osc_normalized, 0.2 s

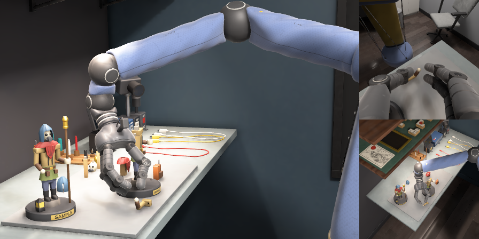R 711 96 83, -62 29 -73, 40 91 2, 23, tips 0 -24 177, 15 22 178, -15 22 178. Base. Camera -194 1239 548, 54 -82 -20, -84 -55 -2

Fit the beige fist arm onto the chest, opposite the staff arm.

[-0.040, 0.019, -0.052, 0.006, -0.009, -0.015, 0.71, 0.000, 0.000, 0.000, 0.000, 0.000, 0.000, 0.000, 0.000, 0.000, 0.000, 0.000, 0.000]
